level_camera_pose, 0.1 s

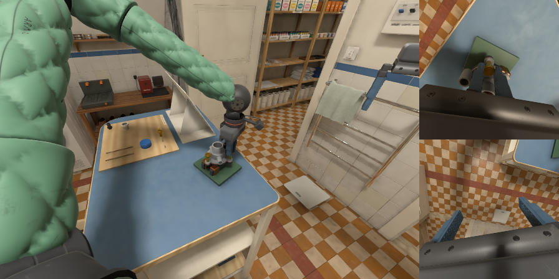R 404 157 313, 0 100 0, -77 0 64, 110. L 80 407 487, 0 100 0, -55 0 -83, 20. Base. Head 26 36. Camera 1372, 0 59 81, 100 0 0
R601539328500600500423500564110 L520602372500600500445500417020 B500500500 E500500

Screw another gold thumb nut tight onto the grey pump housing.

L520602372500600500424500434012
